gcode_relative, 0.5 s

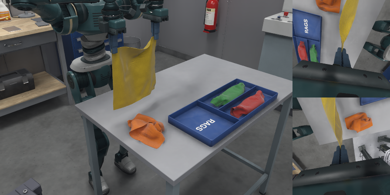R 448 -210 320, -1 0 -100, 100 -1 -1, 2. L 443 16 324, 1 -1 -100, -100 1 -1, 2. Base. Camera 1266 -775 665, -65 58 -49, 67 74 -2

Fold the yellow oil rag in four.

T1 G91 G1 X0.0 Y0.0 Z0.0 A0.0 B0.0 C0.0 S0.0
T2 G91 G1 X0.0 Y0.0 Z0.0 A0.0 B0.0 C0.0 S0.0
M100 (base) -5.6 -23.2 0.0
